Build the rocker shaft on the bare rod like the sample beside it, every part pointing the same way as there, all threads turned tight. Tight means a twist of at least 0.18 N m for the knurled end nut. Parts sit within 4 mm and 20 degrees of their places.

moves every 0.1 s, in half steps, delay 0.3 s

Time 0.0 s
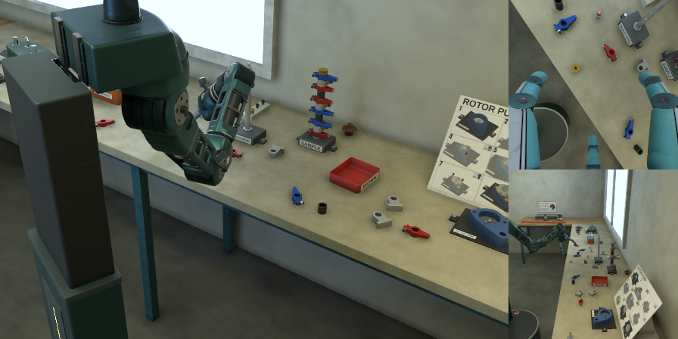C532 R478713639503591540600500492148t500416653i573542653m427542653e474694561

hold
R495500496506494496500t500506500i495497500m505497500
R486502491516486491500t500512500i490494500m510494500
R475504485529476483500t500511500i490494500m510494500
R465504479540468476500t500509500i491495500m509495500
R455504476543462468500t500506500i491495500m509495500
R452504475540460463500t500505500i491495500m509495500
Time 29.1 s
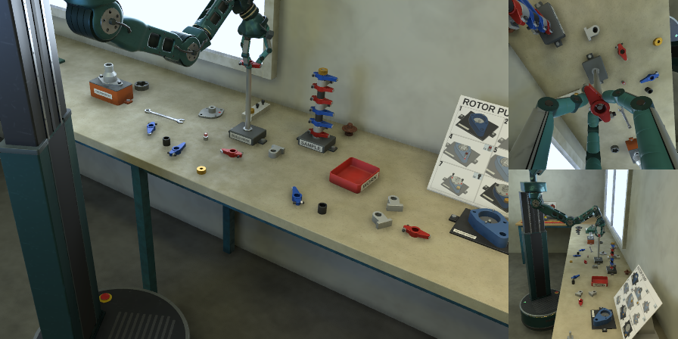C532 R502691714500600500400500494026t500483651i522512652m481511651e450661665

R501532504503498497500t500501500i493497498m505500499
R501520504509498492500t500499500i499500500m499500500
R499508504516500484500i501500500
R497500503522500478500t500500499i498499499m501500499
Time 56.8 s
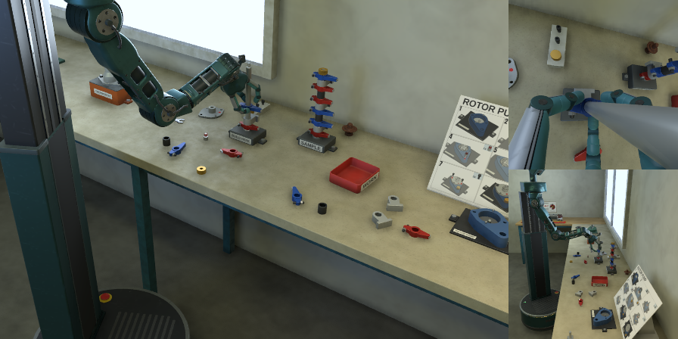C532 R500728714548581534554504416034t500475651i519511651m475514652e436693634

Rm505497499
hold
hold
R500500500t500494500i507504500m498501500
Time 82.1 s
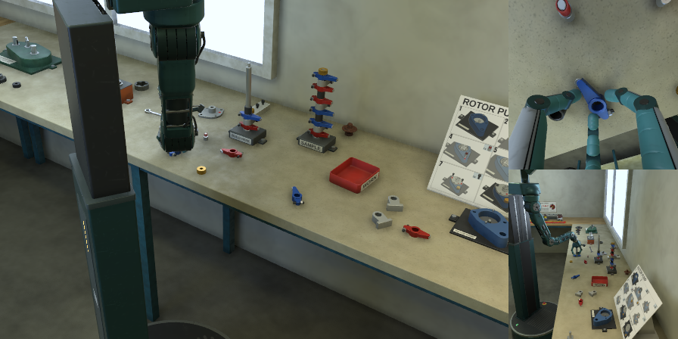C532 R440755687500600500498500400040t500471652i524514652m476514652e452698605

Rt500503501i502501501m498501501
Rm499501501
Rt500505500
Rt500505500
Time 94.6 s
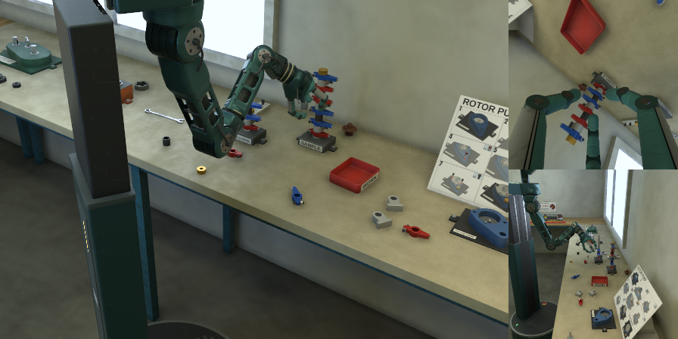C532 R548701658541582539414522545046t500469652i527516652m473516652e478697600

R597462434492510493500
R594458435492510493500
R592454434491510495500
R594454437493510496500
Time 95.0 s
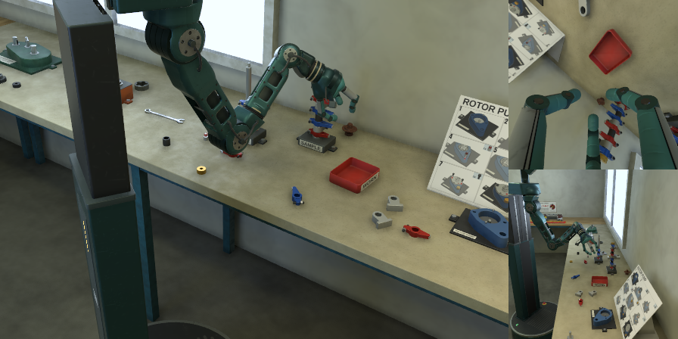C532 R569695643548582531419528551046t500469652i527516652m473516652e489694600

R592454436495510496500
R588456439494510498500
R578460446494508498500
R559470459497506497500
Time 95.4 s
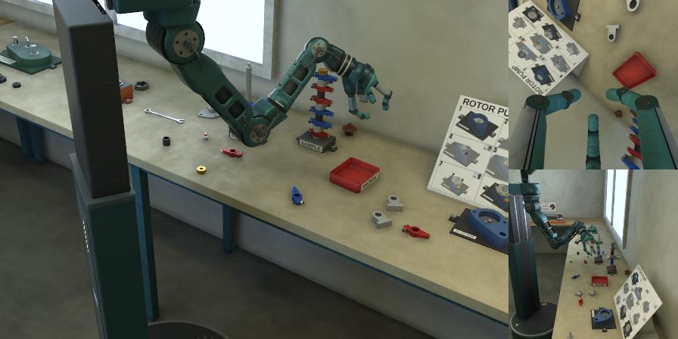C532 R590686629552582523423534554046t500469652i527516652m473516652e503687600

R534482476497504497500
R514490490
hold
hold
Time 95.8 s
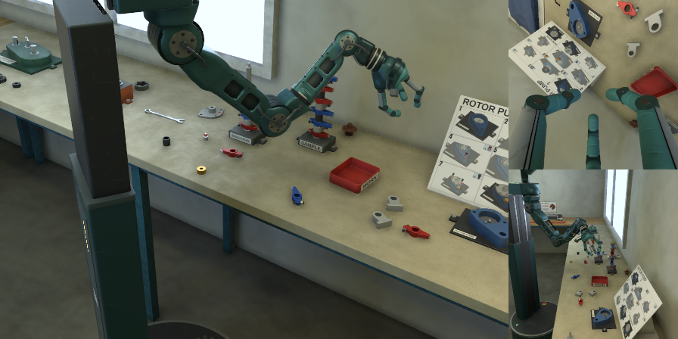C532 R606678618554582517427537558046t500469652i527516652m473516652e515678598

hold
R500504500
R500510500e500510500
R500520500e500520500
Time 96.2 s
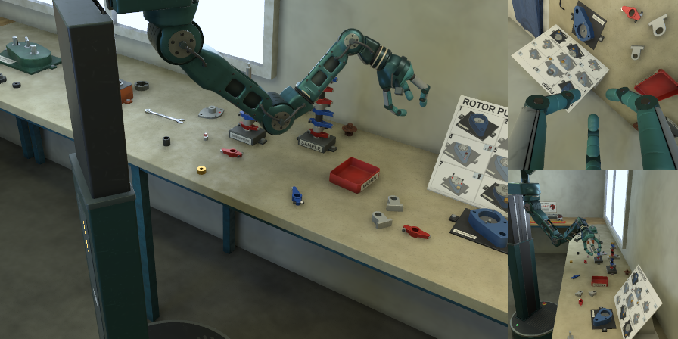C532 R608676616555582516428538558046t500469652i527516652m473516652e516677597

R499530502e502532501
R500540500e500540500
R500550500e498546499
R500554500e496548499
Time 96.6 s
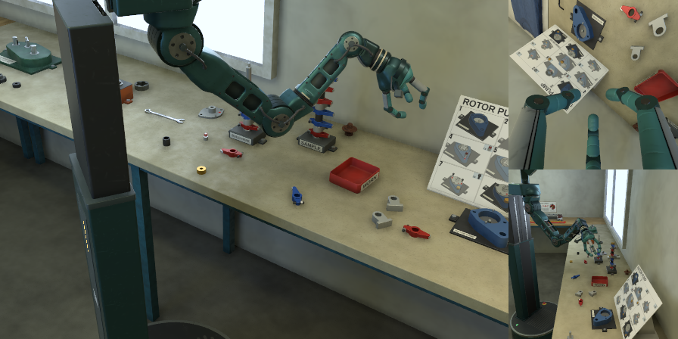C532 R608679616555582516428538558046t500469652i527516652m473516652e516679597

R500550500e498546499
R500542500e500542500
R500542500e500542500
R500542500e500542500
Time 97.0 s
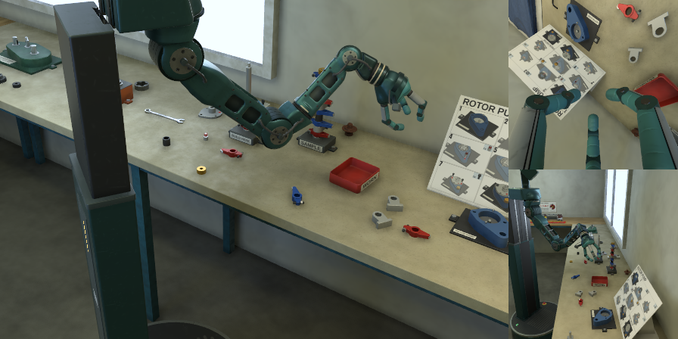C532 R608689616555582516428538558046t500469652i527516652m473516652e515689597

R500540500e500542500
R500540500e500542500
R498542499e500542500
R498542499e500542500
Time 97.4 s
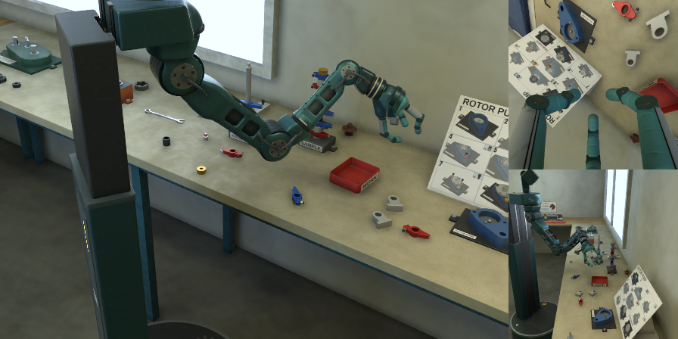C532 R608698616555582516428538558046t500469652i527516652m473516652e515698597

R500542500e500542500
R500540500e502540501
R500540500e502540501
R500540500e502542501
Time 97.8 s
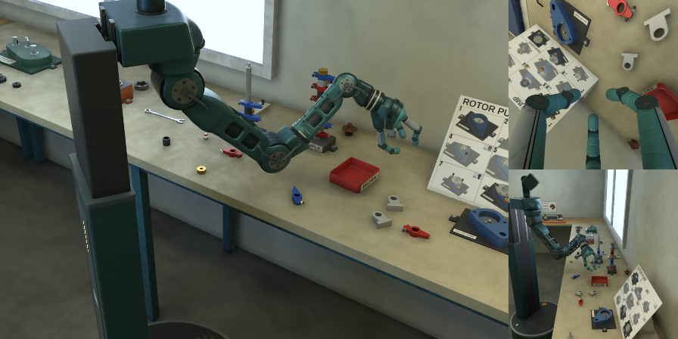C532 R608707616555582516428538558046t500469652i527516652m473516652e515707597

R500544500e500544500
R500542500e500542500
R500542500e500540500
R500536500e502538501
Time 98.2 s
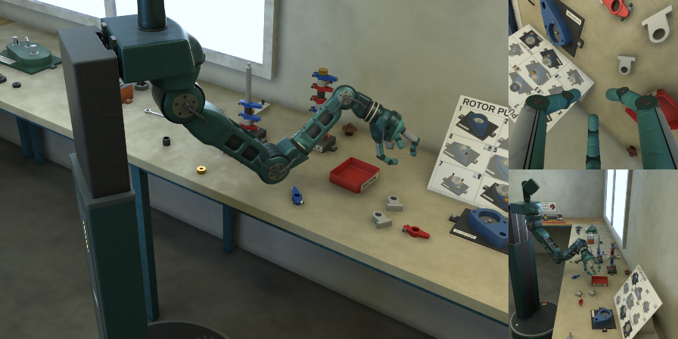C532 R608716616555582516428538558046t500469652i527516652m473516652e515716597

R500528500e506534502
R500516500e506522502
hold
hold
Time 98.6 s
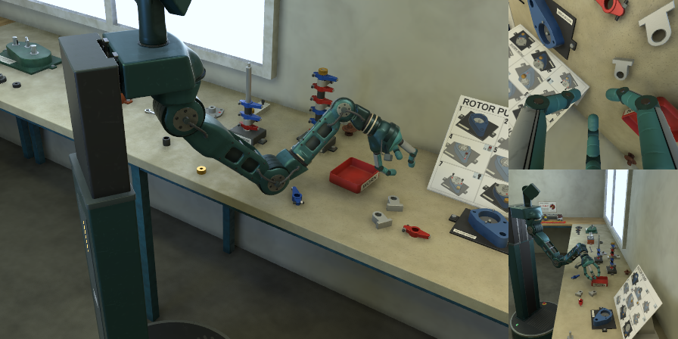C532 R608725616555582516428538558046t500469652i527516652m473516652e515724597

hold
hold
hold
R500512500498500512500
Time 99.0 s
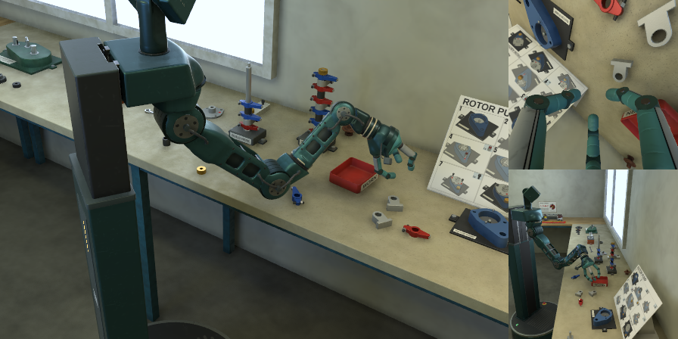C532 R608726616555582516428538558046t500469652i527516652m473516652e516727598

R502526501494500523500
R506542502489500538500
R506556502485500550500
R506558502486500552500
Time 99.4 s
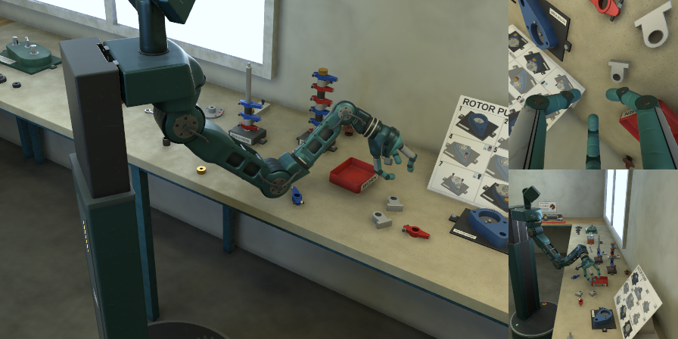C532 R608728616551585515426534557046t500469652i527516652m473516652e516726598

R506554502487500550500
R504544501488500540500
R500534500491500531500
R498522499494500517500
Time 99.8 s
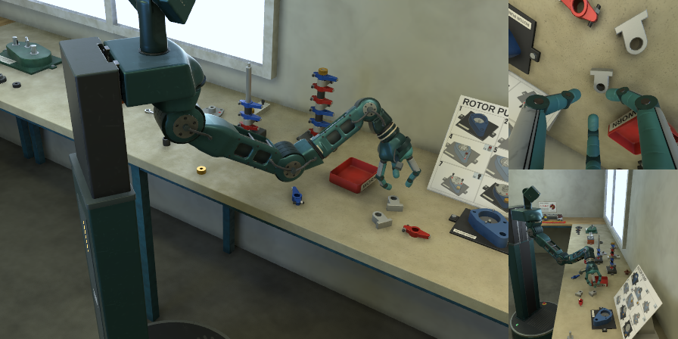C532 R608740617519598506417512555046t500469652i527516652m473516652e525714600

hold
hold
hold
R499514502
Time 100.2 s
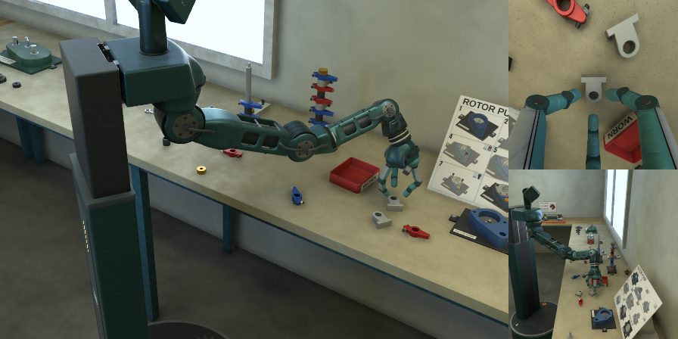C532 R608746616499600500416499555046t500469652i527516652m473516652e533700602

R499528502
R499534502
R498532499t500502500i498499500m502499500
R498528499i496498499m503498499
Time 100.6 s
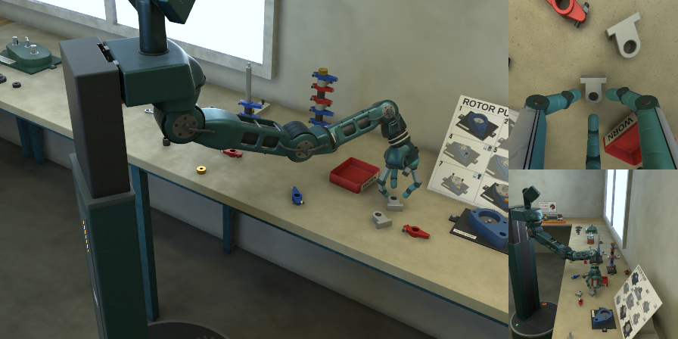C532 R608748617500600500416500555046t500469652i527516652m473516652e532700602

R500526500i498499500m501499500
Rt500503499i496498499m503498499
R500504500t500507498i492495497m508495497
Rt500501500i499499500m501499500
